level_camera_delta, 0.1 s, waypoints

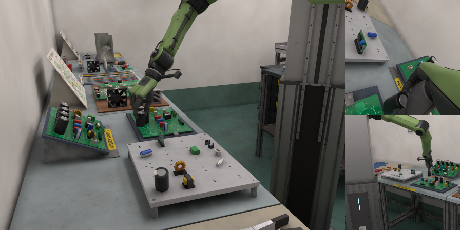R -125 366 1069, -18 98 3, -59 -8 -80, 17, tips 15 25 124, 16 68 125, 6 44 63, -10 42 56. Base. Camera 414, -1 33 94, 100 2 0

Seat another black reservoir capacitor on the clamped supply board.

R514510546503502496484t501520494i503480494m500500500r500500500 B500500500
